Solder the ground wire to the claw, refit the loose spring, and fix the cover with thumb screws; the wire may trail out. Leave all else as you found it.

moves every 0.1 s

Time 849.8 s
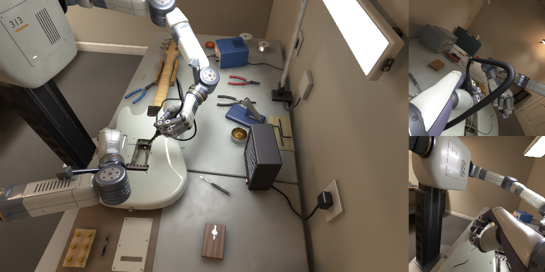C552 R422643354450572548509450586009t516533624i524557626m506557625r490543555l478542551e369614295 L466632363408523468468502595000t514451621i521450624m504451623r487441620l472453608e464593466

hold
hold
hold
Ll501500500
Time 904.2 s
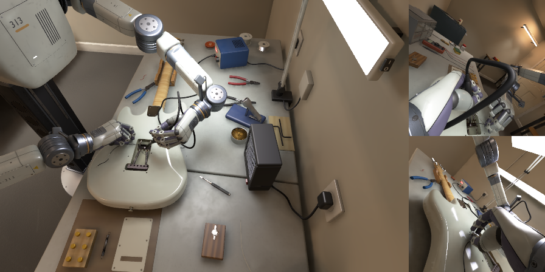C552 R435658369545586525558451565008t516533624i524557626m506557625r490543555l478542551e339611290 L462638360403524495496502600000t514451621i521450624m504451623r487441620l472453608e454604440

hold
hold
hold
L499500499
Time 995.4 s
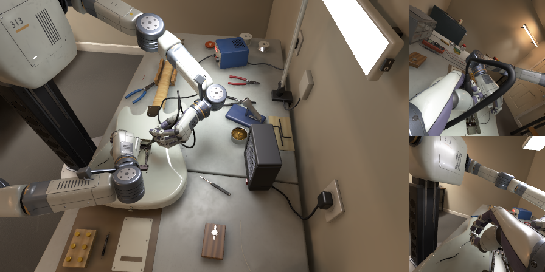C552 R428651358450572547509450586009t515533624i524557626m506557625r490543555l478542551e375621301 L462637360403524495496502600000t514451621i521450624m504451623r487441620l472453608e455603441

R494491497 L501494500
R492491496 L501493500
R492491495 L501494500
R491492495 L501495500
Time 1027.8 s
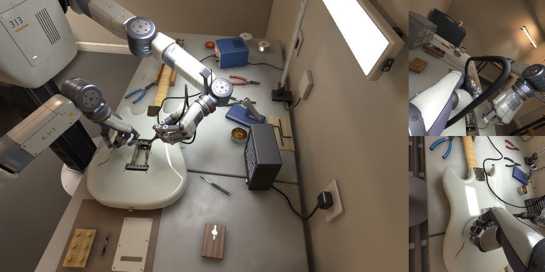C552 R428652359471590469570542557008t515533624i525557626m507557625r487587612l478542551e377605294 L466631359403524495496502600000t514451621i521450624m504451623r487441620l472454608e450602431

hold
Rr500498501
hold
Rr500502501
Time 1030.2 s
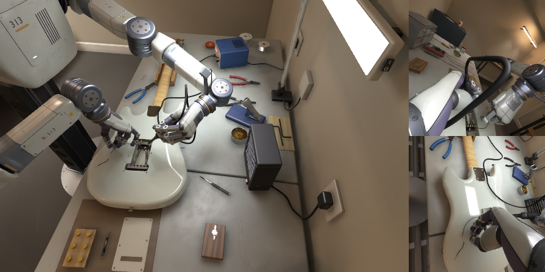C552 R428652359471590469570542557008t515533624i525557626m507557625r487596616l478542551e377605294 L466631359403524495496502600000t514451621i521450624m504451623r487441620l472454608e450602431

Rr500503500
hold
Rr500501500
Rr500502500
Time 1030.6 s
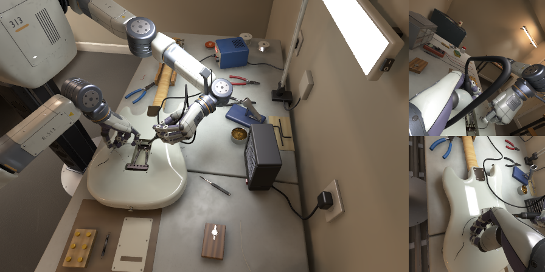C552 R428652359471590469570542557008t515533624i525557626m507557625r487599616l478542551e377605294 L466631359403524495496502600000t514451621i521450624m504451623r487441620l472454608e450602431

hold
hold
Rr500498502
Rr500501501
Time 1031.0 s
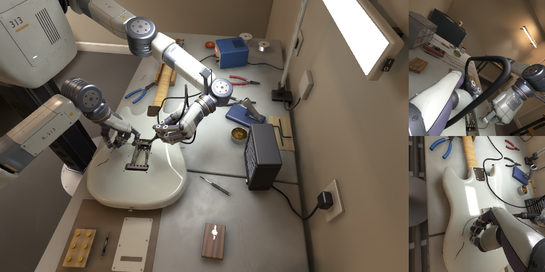C552 R428652359471590469570542557008t515533624i525557626m507557625r487601617l478542551e377605294 L466631359403524495496502600000t514451621i521450624m504451623r487441620l472454608e450602431

Rr500502500
Rr500504500
hold
hold
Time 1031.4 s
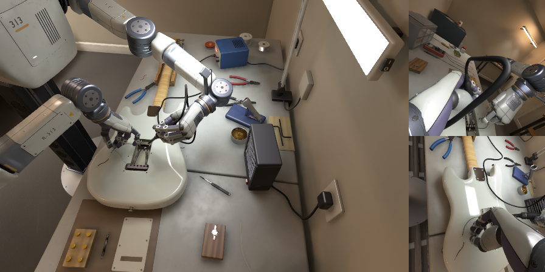C552 R428652359471590469570542557008t515533624i525557626m507557625r487604617l478542551e377605294 L466631359403524495496502600000t514451621i521450624m504451623r487441620l472454608e450602431

Rr500502500
hold
hold
Rr500500501
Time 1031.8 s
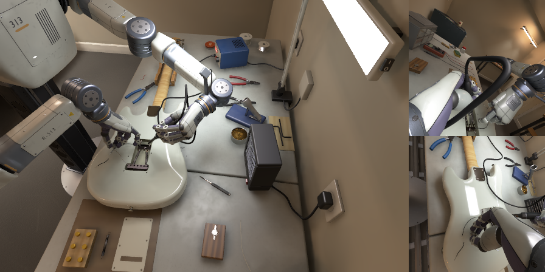C552 R428652359471590469570542557008t515533624i525557626m507557625r487606617l478542551e377605294 L466631359403524495496502600000t514451621i521450624m504451623r487441620l472454608e450602431

Rr500502500
hold
Rr500503500
hold
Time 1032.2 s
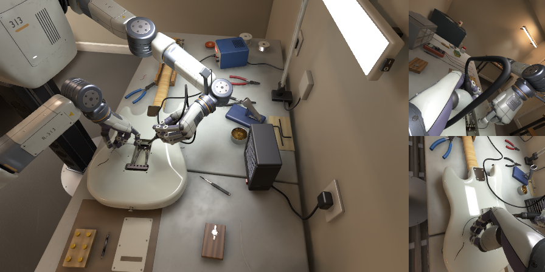C552 R428652359471590469570542557008t515533624i525557626m507557625r487608617l478542551e377605294 L466631359403524495496502600000t514451621i521450624m504451623r487441620l472454608e450602431

Rr500502500
Rr499502500
hold
hold
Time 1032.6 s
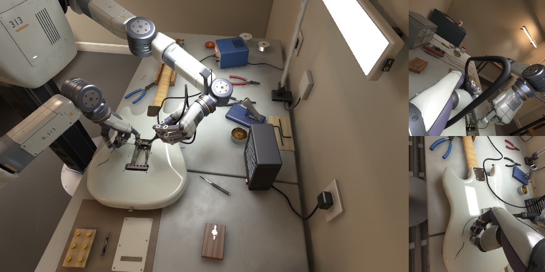C552 R428652359471590469570542557008t515533624i525557626m507557625r486611618l478542551e377605294 L466631359403524495496502600000t514451621i521450624m504451623r487441620l472454608e450602431

Rr500502500
hold
Rr500502499
Rr500503499
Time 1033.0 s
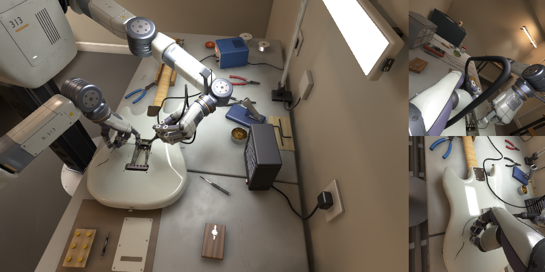C552 R428652359471590469570542557008t515533625i525557626m507557625r486613617l478542551e377605294 L466631359403524495496502600000t514451621i521450624m504451623r487441620l472454608e450602431

hold
Rr500501500
hold
hold
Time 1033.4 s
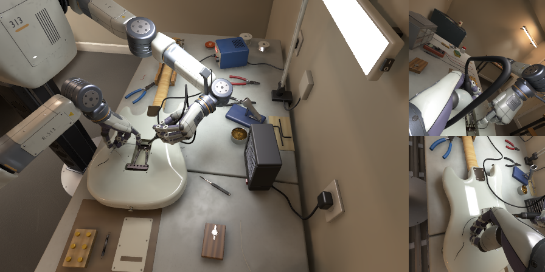C552 R428652359471590469570542557008t515533625i525557626m507557625r486615617l478542551e377605294 L466631359403524495496502600000t514451621i521450624m504451623r487441620l472454608e450602431

hold
Rr500501500
hold
Rr500501500
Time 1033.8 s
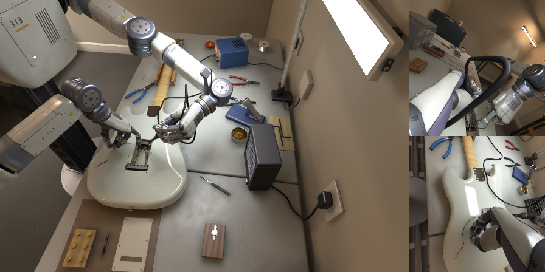C552 R428652359471590469570542557008t515533625i525557626m507557625r486616617l478542551e377605294 L466631359403524495496502600000t514451621i521450624m504451623r487441620l472454608e450602431

Rr500502500
hold
Rr500502499
hold
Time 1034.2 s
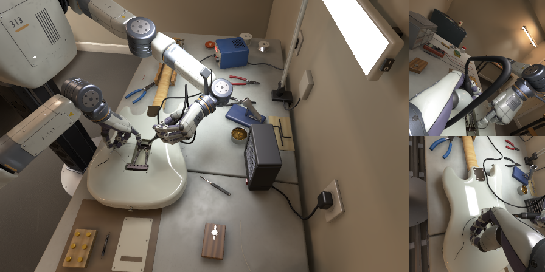C552 R428652359471590469570542557008t515533625i525557626m507557625r486618616l478542551e377605294 L466631359403524495496502600000t514451621i521450624m504451623r487441620l472454608e450602431

hold
hold
hold
hold
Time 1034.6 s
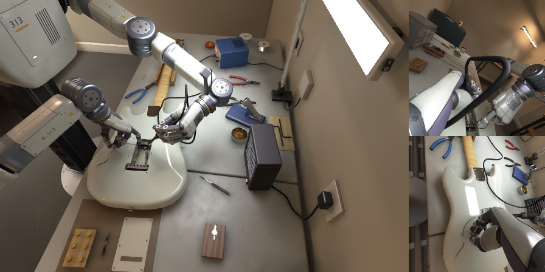C552 R428652359471590469570542557008t515533625i525557626m507557625r486619616l478542551e377605294 L466631359403524495496502600000t514451621i521450624m504451623r487441620l472454608e450602431

hold
hold
hold
hold
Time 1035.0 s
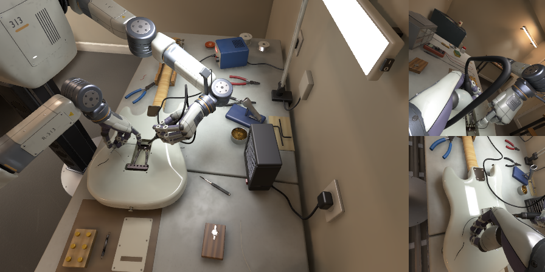C552 R428652359471590469570542557008t515533625i525557626m507557625r486619616l478542551e377605294 L466631359403524495496502600000t514451621i521450624m504451623r487441620l472454608e450602431

hold
hold
hold
hold
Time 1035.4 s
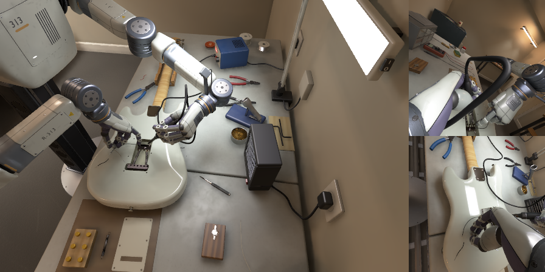C552 R428652359471590469570542557008t515533625i525557626m507557625r486619616l478542551e377605294 L466631359403524495496502600000t514451621i521450624m504451623r487441620l472454608e450602431

hold
hold
hold
hold
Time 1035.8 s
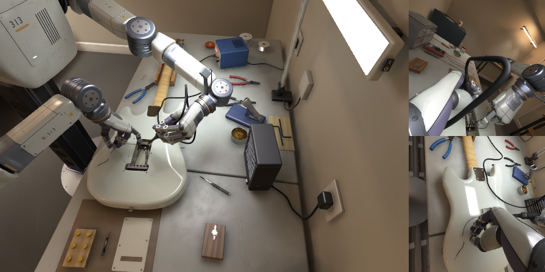C552 R428652359471590469570542557008t515533625i525557626m507557625r486619616l478542551e377605294 L466631359403524495496502600000t514451621i521450624m504451623r487441620l472454608e450602431

hold
hold
hold
hold
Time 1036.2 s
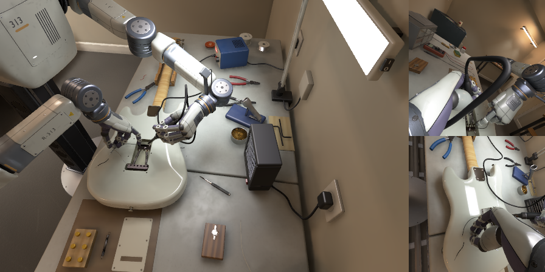C552 R428652359471590469570542557008t515533625i525557626m507557625r486619616l478542551e377605294 L466631359403524495496502600000t514451621i521450624m504451623r487441620l472454608e450602431

hold
hold
hold
hold
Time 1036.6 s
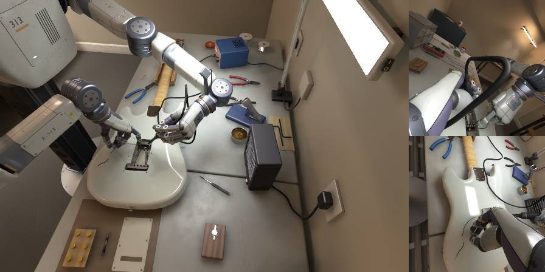C552 R428652359471590469570542557008t515533625i525557626m507557625r486619616l478542551e377605294 L466631359403524495496502600000t514451621i521450624m504451623r487441620l472454608e450602431

hold
hold
hold
Lt513468478
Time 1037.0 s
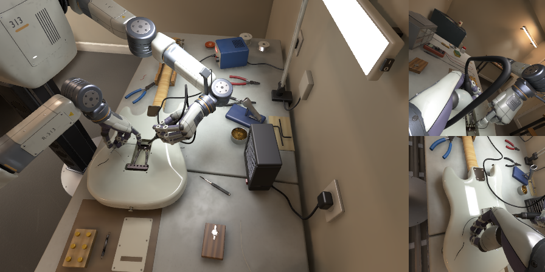C552 R428652359471590469570542557008t515533625i525557626m507557625r486619616l478542551e377605294 L466631359403524495496502600000t514451621i521450624m504451623r487441620l472454608e450602431

hold
hold
Ll503501499
hold
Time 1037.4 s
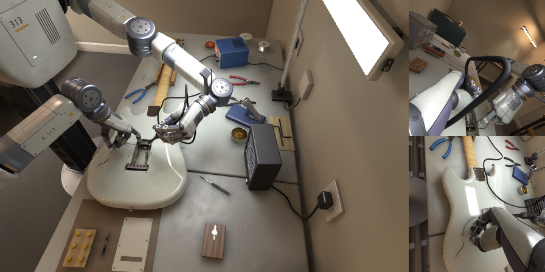C552 R428652359471590469570542557008t515533625i525557626m507557625r486619616l478542551e377605294 L466631359403524495496502600000t514451621i521450624m504451623r487441620l472454608e450602431

hold
Ll503502499
hold
Li498525484
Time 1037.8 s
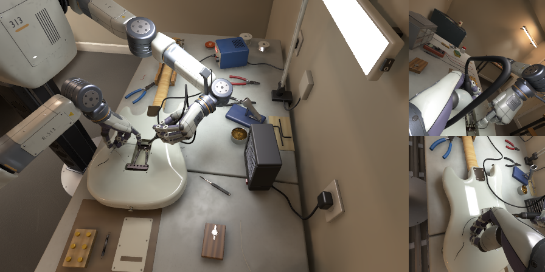C552 R428652359471590469570542557008t515533625i525557626m507557625r486619616l478542551e377605294 L466631359403524495496502600000t514451621i521450624m504451623r488441620l472454607e450602431

Ll503501499
hold
Li498524485
Ll503502499
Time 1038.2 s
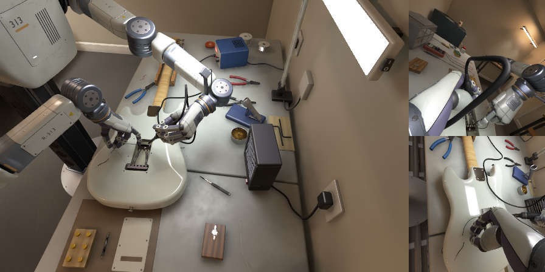C552 R428652359471590469570542557008t515533625i525557626m507557625r486619616l478542551e377605294 L466631359403524495496502600000t514451621i521451624m504451623r488441620l472454607e450602431

hold
hold
R494501502 L497504500e507501511
R488502505 L494508500e512502521
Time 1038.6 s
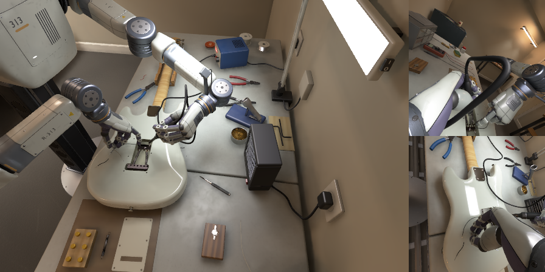C552 R427652359471590469570542557008t515533625i525557626m507557625r486619616l478542551e377605294 L466631359403524495496502600000t514451621i521451624m504451623r488441620l472454607e450602432

R483502508 L492511501l503501499e512504524
R483503508 L492511502e509505519
R487505506 L494510501
R491508503 L496508500l503502499
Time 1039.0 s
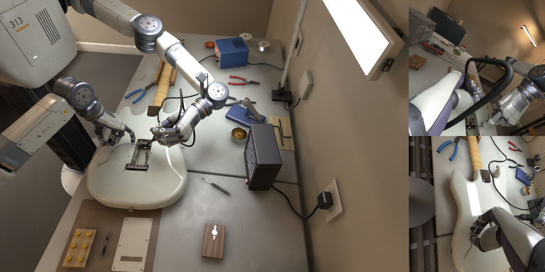C552 R421653362471590469570542557008t515533625i525557626m507557625r486619616l478542551e375606293 L463635359403524495496503600000t514451621i521451624m504451623r488441620l472454607e454603439

R496507501 L498506499
L499504500
L499503500
L499503500
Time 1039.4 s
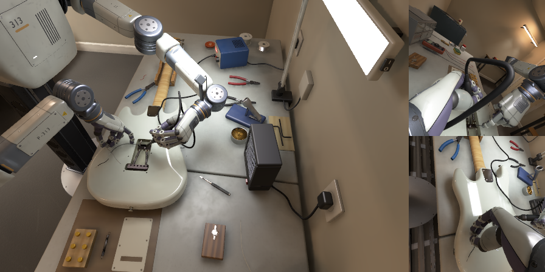C552 R420655362471590469570542557008t515533625i525557626m507557625r486619616l478542551e374606293 L463637359403524495496502600000t514451621i521451624m504451623r488441620l472454607e453604439

L499503500
hold
hold
L500501500
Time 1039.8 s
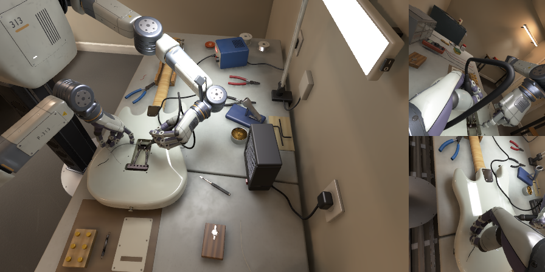C552 R420655362471590469570542557008t515533625i525557626m507557625r486619616l478542551e374606293 L462638359403524495496502600000t514451621i521451624m504451623r488441620l472454607e453605439

hold
hold
hold
hold
